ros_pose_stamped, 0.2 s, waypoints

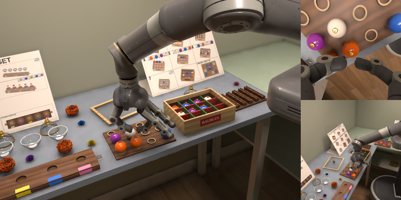R 484 379 878, 0 0 -100, -75 -66 1, 12, tips 0 -19 158, 30 124 157, 0 17 160, -30 124 157. Base. Camera -213 811 1455, 70 -51 -49, -62 -78 -7
pose: {position: {x: 0.4842, y: 0.3795, z: 0.8778}, orientation: {x: 0.912, y: -0.411, z: -0.001, w: 0.002}}
gripper: {position: 0.0124}
thumb: {thumb_x: 0.0000, thumb_y: -0.0191, thumb_z: 0.1580}
index: {index_x: 0.0303, index_y: 0.1245, index_z: 0.1572}
middle: {middle_x: 0.0000, middle_y: 0.0166, middle_z: 0.1603}
ring: {ring_x: -0.0303, ring_y: 0.1244, ring_z: 0.1571}
base: {forward: 0.0000, left: 0.0000, turn_left: 0.000}

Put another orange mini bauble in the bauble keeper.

pose: {position: {x: 0.4838, y: 0.3791, z: 0.8763}, orientation: {x: 0.912, y: -0.411, z: 0.000, w: 0.000}}
gripper: {position: 0.0121}
thumb: {thumb_x: 0.0000, thumb_y: -0.0187, thumb_z: 0.1581}
index: {index_x: 0.0303, index_y: 0.1239, index_z: 0.1575}
middle: {middle_x: 0.0000, middle_y: 0.0166, middle_z: 0.1602}
ring: {ring_x: -0.0303, ring_y: 0.1241, ring_z: 0.1579}
base: {forward: -0.0001, left: 0.0000, turn_left: 0.000}
